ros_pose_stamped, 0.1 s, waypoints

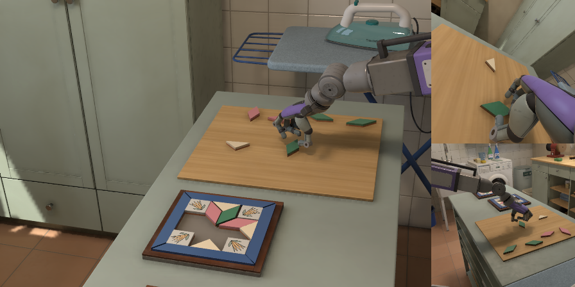R 676 -126 28, 1 1 -100, 92 -40 0, 21, tips 17 20 106, 17 75 105, 6 36 87, -8 31 78, -18 32 70. Base. Camera 286 1260 814, 35 -80 -48, -92 -38 -4
pose: {position: {x: 0.6763, y: -0.1256, z: 0.0276}, orientation: {x: -0.838, y: -0.546, z: -0.004, w: 0.001}}
gripper: {position: 0.0214}
thumb: {thumb_x: 0.0167, thumb_y: 0.0196, thumb_z: 0.1056}
index: {index_x: 0.0168, index_y: 0.0755, index_z: 0.1054}
middle: {middle_x: 0.0065, middle_y: 0.0363, middle_z: 0.0869}
ring: {ring_x: -0.0083, ring_y: 0.0309, ring_z: 0.0779}
little: {little_x: -0.0180, little_y: 0.0321, little_z: 0.0699}
base: {forward: 0.0000, left: 0.0000, turn_left: 0.000}

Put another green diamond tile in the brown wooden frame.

pose: {position: {x: 0.6760, y: -0.1272, z: 0.0267}, orientation: {x: -0.838, y: -0.546, z: -0.002, w: -0.001}}
thumb: {thumb_x: 0.0167, thumb_y: 0.0195, thumb_z: 0.1057}
index: {index_x: 0.0168, index_y: 0.0756, index_z: 0.1054}
ring: {ring_x: -0.0083, ring_y: 0.0308, ring_z: 0.0774}
little: {little_x: -0.0178, little_y: 0.0324, little_z: 0.0705}
base: {forward: 0.0001, left: 0.0005, turn_left: 0.000}
